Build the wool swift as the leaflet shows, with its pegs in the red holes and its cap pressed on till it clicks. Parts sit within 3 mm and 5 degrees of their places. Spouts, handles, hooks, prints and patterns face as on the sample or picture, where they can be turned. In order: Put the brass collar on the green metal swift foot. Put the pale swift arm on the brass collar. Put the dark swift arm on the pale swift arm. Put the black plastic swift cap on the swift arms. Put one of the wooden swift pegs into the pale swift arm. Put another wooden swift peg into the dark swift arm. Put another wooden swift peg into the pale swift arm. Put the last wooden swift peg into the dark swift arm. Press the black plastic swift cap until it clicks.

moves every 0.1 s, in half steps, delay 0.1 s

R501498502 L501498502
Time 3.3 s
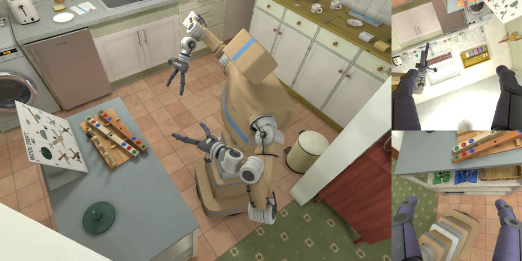C554 R473710473467577446446532578126t500426646i500574647e498667564 L494688388433518572426471439126t500575646i500426647e565719316

R502494500 L502494500
R504484501e489498493 L504482501e509480496
R503470503e483492492 L504470501e515464496
R503458503e483480492 L503458503e515452496
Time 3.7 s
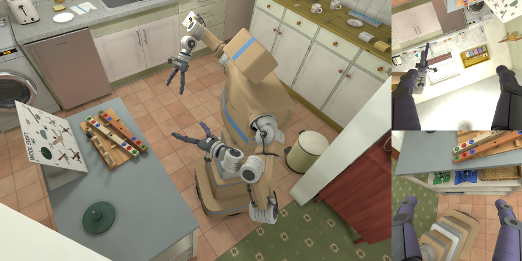C554 R473707473467577446446532578126t500426646i500574647e497667563 L494686388433518572426471439126t500575646i500426647e566717316

R502450500e488470491 L503450503e512444495
R502448500e490468489 L502448500e507444496
R501452502e492470492 L502452500e505452497
R501458502e493470494 L501456502e504456499
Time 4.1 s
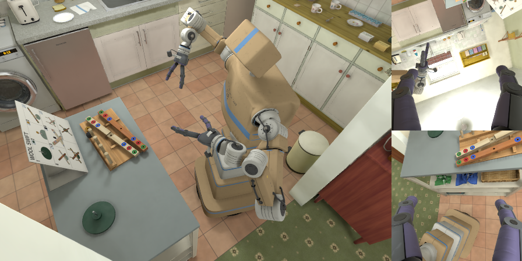C554 R473697473467577446445532578126t500426646i500574647e495661561 L494676388433518572426471439126t500575646i500426647e569705315

R502458500e493468494 L503456503e506454499
R502456500e493466494 L503456503e506454499
R504456501e493466494 L503458503e504456499
R504456501e493466494 L502456500e504456499
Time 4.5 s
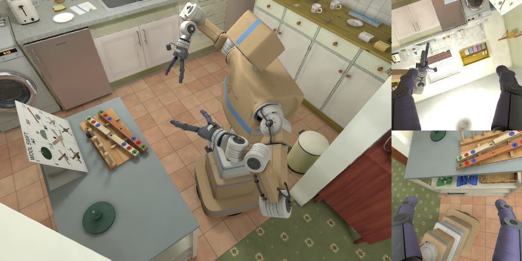C554 R473688473467577446446532578126t500426646i500574647e494654560 L494667388433518572426471439126t500575646i500426647e570695314

R501460502e493468494 L502458500e504456499
R501460502e495468497 L501460502e504458499
R501456502e495466497 L501456502e504454499
R501454502e497462497 L503454503e504452499
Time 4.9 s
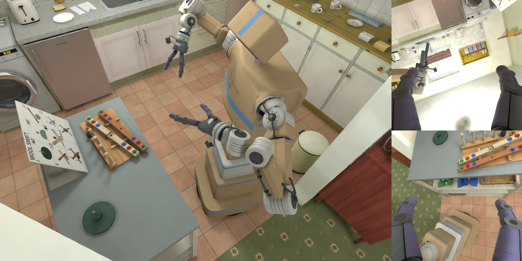C554 R473680473467577446446532578126t500426646i500574647e493646559 L494658388433518572426471439126t500575646i500426647e571686314

R503458503e499462498 L504458501e506456499
R504466501e498466500 L504466501e508462500
R502478500e498474501 L502476500e510470500
L501490502e506486499
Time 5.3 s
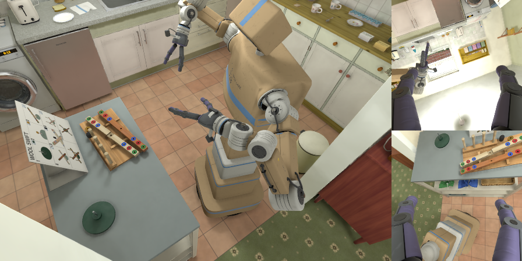C554 R473672473467577446446531578126t500426646i500574647e492638559 L494651388433518572426471439126t500575646i500426647e573676314

hold
hold
hold
hold
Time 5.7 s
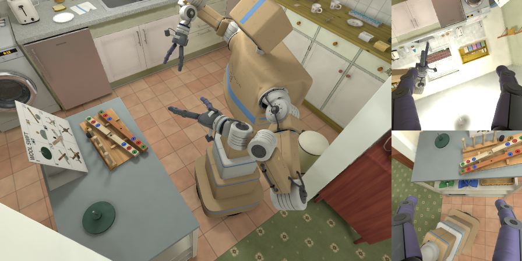C554 R472672473467577446446532578126t500426646i500574647e492637559 L494650388433518572426471439126t500575646i500426647e574674314

R503502503497504489500t500508500i500492500e502502507 L501502496504496491500t500492500i500509500
R503508505492510475500t500512500i500488500e510502517 L497510487511492478500t500488500i500512500
R502516509488516458500t500511500i500489500e516506529 L493520478521486464500t500489500i500511500
R502524511483522442500t500509499i500490499e518510529 L489528469530482452500t500491500i500511500
R499532512481530427500t500506500i500489500 L487534460537476441500t500494500i500511500
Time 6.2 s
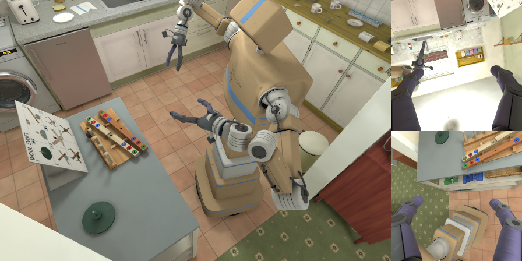C554 R473674474477579444457544579109t500437646i500563647e494637563 L493653385432522570427487433110t500564646i500437647e576673314

R499534514482536420500t500505500i500489500 L488540456540472436500t500495500i500511500
R498536516485540416500t500506500i500488500 L490540456542468436500t500495500i500511500
R500536516490540415500t500507500i500489500 L492540457544468439500t500493500i500511500
R500536516492540416500t500508500i500489500 L496538458543468442500t500492500i500511500
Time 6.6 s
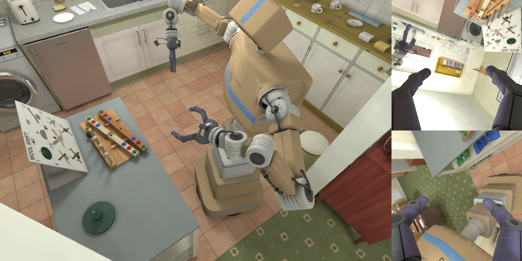C554 R473682476507576435510564576089t500444646i500550647e495645567 L489662376432533565447539425090t500556646i500450647e578671313

R500536516496540417500t500508500i500488500 L498538458540468444500t500492500i500511500
R498536518500540416500t500508500i500488500 L498538458540466446500t500492500i500512500
R495536519502540416500t500508500i500489500 L497538460541466448500t500492500i500512500
R495536519506540417500t500508500i500495500 L499538461541466450500t500492500i500505500
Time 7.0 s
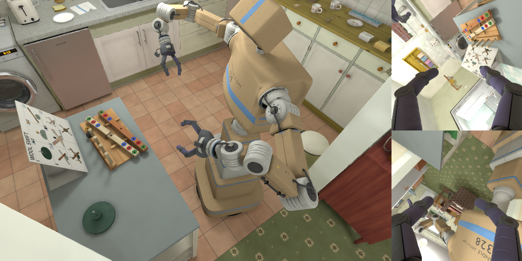C554 R473689479530561427566541562065t500454646i500536647e494654567 L488671366432542561488575435067t500546646i500463647e580670313

R495536519507538419500t500510500i500496500 L501534463538466454500t500492500i500505500
R495536521510538418500t500511500 L502536466536466455500t500489500
R494538523512540416500t500506499i500487497 L502536466538466456500t500497499i500508498
R494538523513538419500t500504500i500499500 L500536465537466459500t500487497i500521494
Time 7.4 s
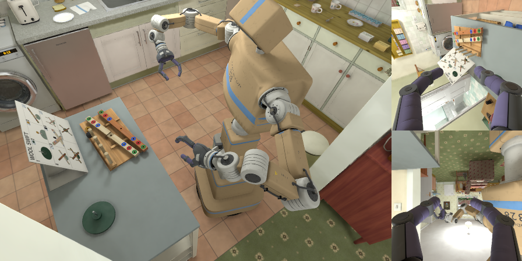C554 R472696483540545420591495542050t500464646i500530647e494664567 L487678359434548558527587458051t500537646i500470647e581671313

R494538523513538421500t500509498i500489497 L500536465534466463500t500495499i500505499
R494538525515538419500t500502500i500505501 L502536466534466463500t500498501i500494502
R495538528517536420500 L502534467531466464500i500488503e504494499
R495540528517536420500 L502536466531466466500e506496499
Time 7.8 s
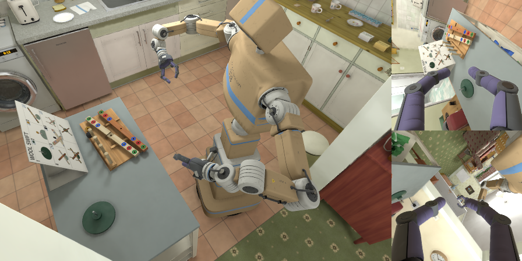C554 R469705487538529412578438513032t500473645i500522645e497673569 L486687351435553555559580493029t500527645i500482644e582672313

R493542527519538420500 L502538466530466468500e504504501
R493542529519538420500 L502538466529466472500
R494542532519538420500 L500538465529466474500
R494540532520538425500 L500538465527468476500
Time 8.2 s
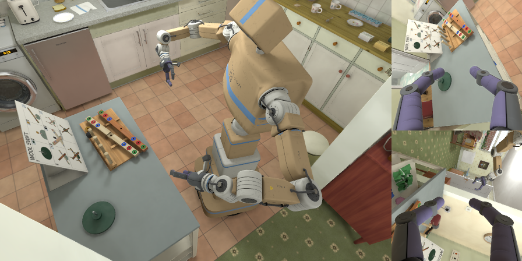C554 R467713493527521406529405487041t500471646i500528647e503682572 L486695343435556552574561527042t500530646i500472647e583673313

R494540532520540425500 L502540466525468475500
R496542534520542425500 L503540464524468477500
R495542536520542427500e542514521 L503542462524466479500
R496540534521542429500 L503542462521466482500
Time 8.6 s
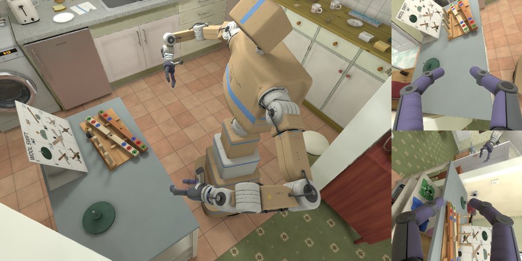C554 R465723500512524404468409473041t500471646i500528647e512688576 L485704335434558547574539555042t500530646i500472647e583676314

R496540534521544431500 L504544460519468482500
R497540538522548433500 L504546458518468484500
R497538538522548435500 L504544458516468485500
R497536538521552437500 L507546454513466487500
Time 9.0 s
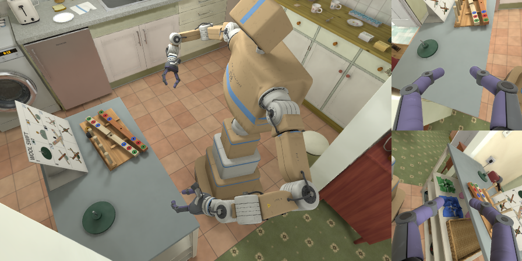C554 R463733507497536407420443480041t500471646i500528647e520690580 L485714326432561541562518576042t500530646i500472647e584679315

R497534538522552444500 L509546453511466488500
R498530533520546453500 L512542460509472490500
R498524526517538463500 L510534465506476491500
R499514520512528474500 L508524475503484495500
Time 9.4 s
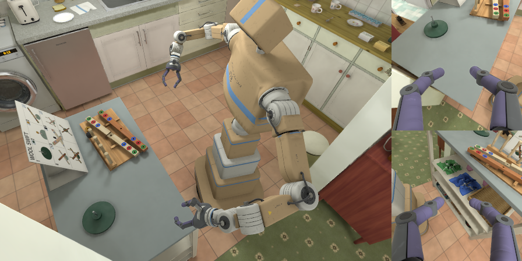C554 R462742517483557420401488512041t500471646i500528647e526690583 L487726315429564530541503591042t500530646i500472647e586683316

R501508513508518485500 L505514487503490497500
R502502507504510493500 L503504495
hold
hold
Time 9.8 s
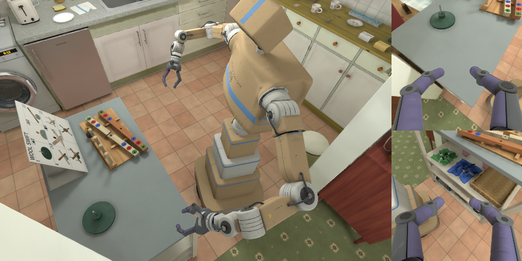C554 R461745520480564426403500526041t500471646i500528647e528690584 L488730311429565526533500594042t500530646i500472647e586685317

hold
R502498500
hold
L503494503
L505494503
hold
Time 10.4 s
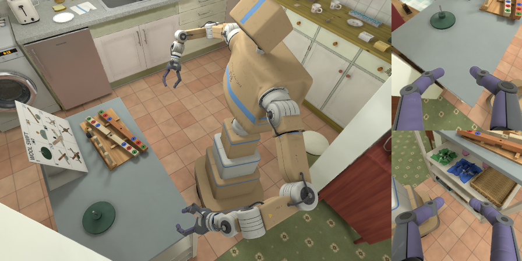C554 R461745520480565426404500527041t500471646i500528647e528690584 L488730311429566525533500594042t500530646i500472647e586684317

hold
hold
B501500498
B504501489
B509502476
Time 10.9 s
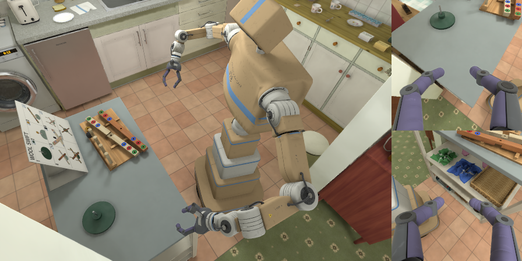C554 R461745520479565426404500527041t500471646i500528647e528690584 L487730311429566526534500594042t500530646i500472647e586684317

L500498500 B514503462
B519503451
B523503441
B525504433
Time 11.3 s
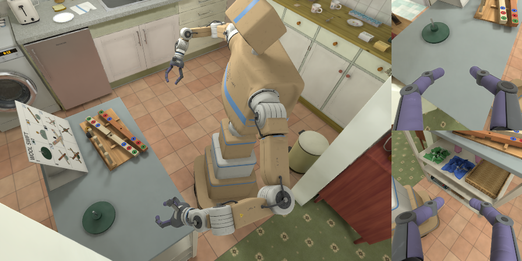C554 R464745531470565430408500539041t500471646i500528647e536690586 L464730320433566534545500589042t500530646i500472647e566684314

B527504427
B529504423
B530504423
B528504427
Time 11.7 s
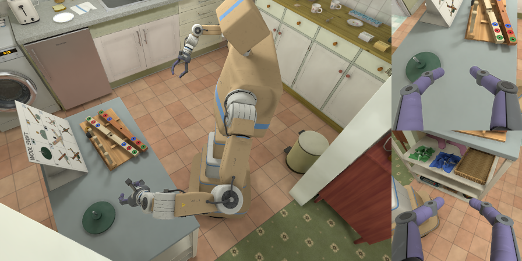C554 R472745548456565438418500558041t500471646i500528647e554690586 L426730343442566548563500577042t500530646i500472647e526684314

B526504431
B523504439
B520503448
B515502461
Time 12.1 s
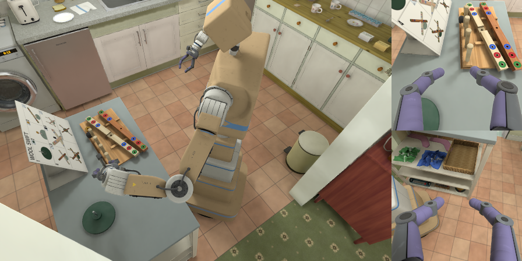C554 R482745562445565448431500573041t500471646i500528647e571690583 L396730370452566558577500563042t500530646i500472647e487684323

R504498501 B510502473
B505501486
B502501492
B503504485
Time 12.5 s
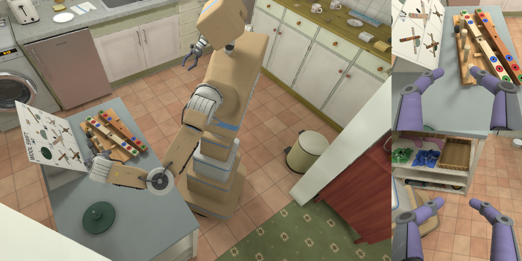C554 R486745567441565452437500577041t500471646i500528647e578690581 L387730381457566562582500558042t500530646i500472647e472684329

B507507471
B511510458
B514513446
B517515436
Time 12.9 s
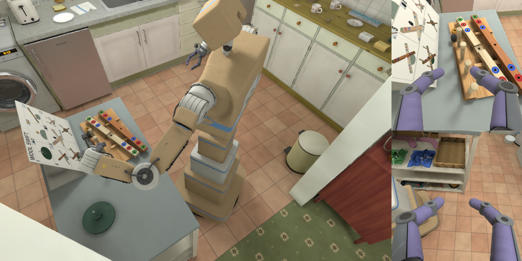C554 R493745570436565458445500583041t500471646i500528647e584690577 L377730395463566566587500550042t500530646i500472647e458684333

B519516428
B519517425
B519518425
B519517429
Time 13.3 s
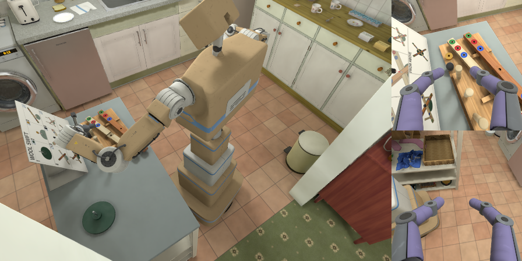C554 R509745574429565472464500593041t500471646i500528647e599690561 L358730427478566572595500530042t500530646i500472647e426684349

B518515433
B515513442
B512511452
B509508464
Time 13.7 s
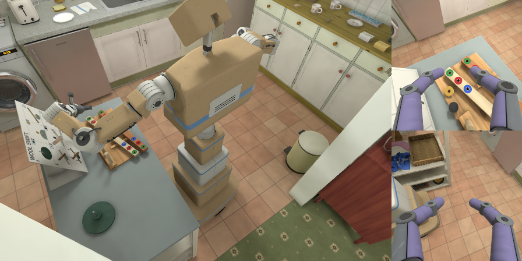C554 R524745574425565486482500598041t500471646i500528647e610690544 L348730459492566575599500511042t500530646i500472647e399684371

B506505478
hold
hold
hold
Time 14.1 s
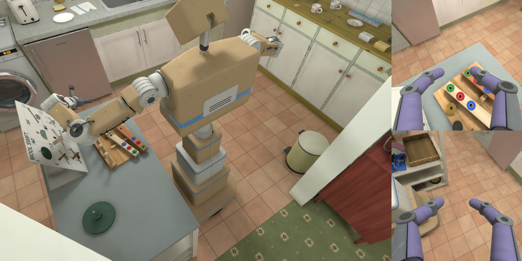C554 R528745574424565490487500599041t500471646i500528647e614690538 L346730468496566575600500506042t500530646i500472647e390684380

hold
hold
L492512492498500500500
L483530484496498501500
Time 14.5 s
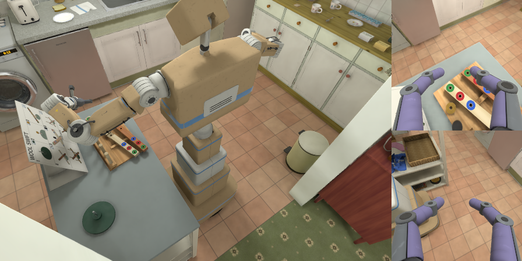C554 R528745574424565490487500599041t500471646i500528647e613690538 L346730468496566575600500506042t500530646i500472647e390684380

L476550472494496501500
L473566458492498500500
L476574445492498500500
L485578437492500500500
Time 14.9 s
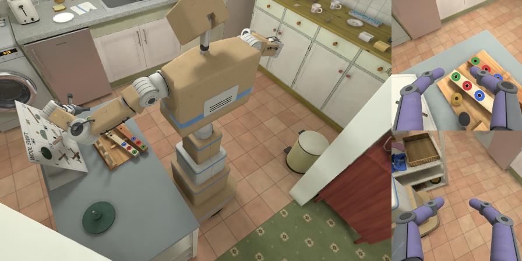C554 R528745574424565490487500599041t500471646i500528647e613690538 L340742461495569572600500507042t500530646i500472647e390685381

L499572436
L510562443496502499500
L513548462
L511534482
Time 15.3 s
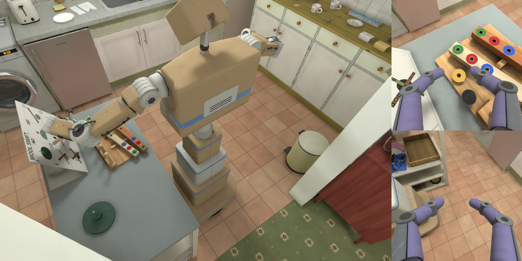C554 R528745574424565490487500599041t500471646i500528647e613690538 L340757449496572570600499506042t500530646i500472647e391688381

L505518495500500502500
hold
L504498499
hold
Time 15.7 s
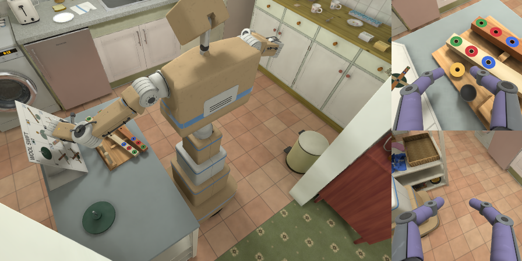C554 R528745574424565490487500599041t500471646i500528647e613690538 L341761448496572570600500506042t500530646i500472647e392690381

L502496499
L502498500
L501512506
L502526511500502500500
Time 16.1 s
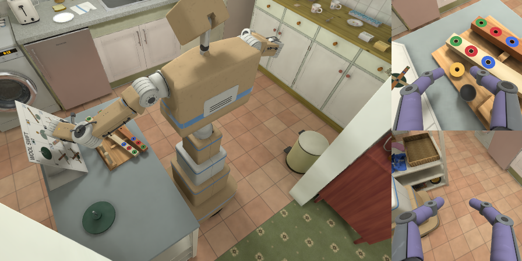C554 R528745574424565490487500599041t500471646i500528647e613690538 L341762448496572569600500506042t500530646i500472647e392690381

L501532513
L501532513
L500530510
L500526508498500500500
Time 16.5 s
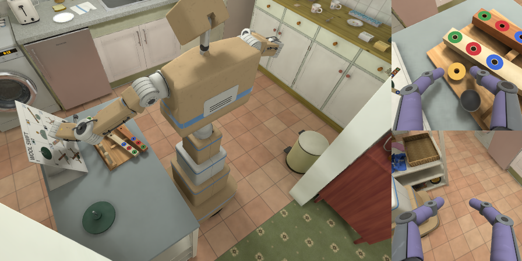C554 R528745574424565490487500599041t500471646i500528647e613690538 L341768450496572570600500505042t500530646i500472647e391693387

L501514504
hold
hold
Lt500493500i500506500
Lt500494498i500508498
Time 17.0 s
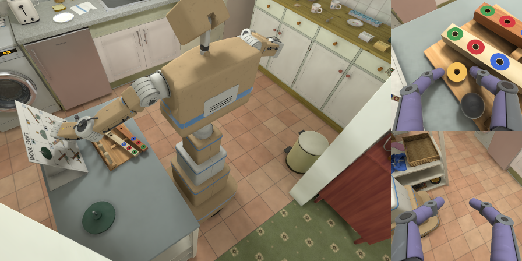C554 R528745574424565490487500599041t500471646i500528647e613690538 L341772452497572569600500505042t500530646i500471647e390694391

Lt500482494i500525492
Lt500471488i500538482
Lt500471487i500538480
Lt500470487i500536481
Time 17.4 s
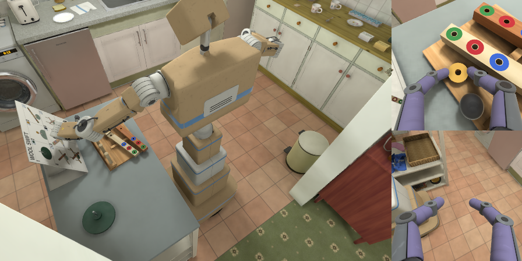C554 R528745574424565490487500599041t500471646i500528647e613690538 L341772452497572569600499505026t500524645i500481644e390694392

L500496498
L499484498
L499468498t500473489i500533484
L493456494502498500500t500480492i500526489
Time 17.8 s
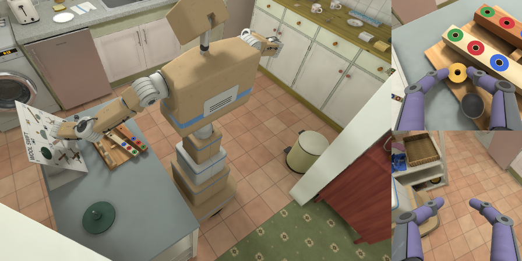C554 R528745574424565490487500599041t500471646i500528647e613690538 L341771452497572569600500505026t500523645i500481645e390694391

L485446492502494500500t500486496i500517494
L482438491500486500500t500484495i500521492
L482432489500480500500t500481493i500525489
L486428490500474500500t500478491i500529487
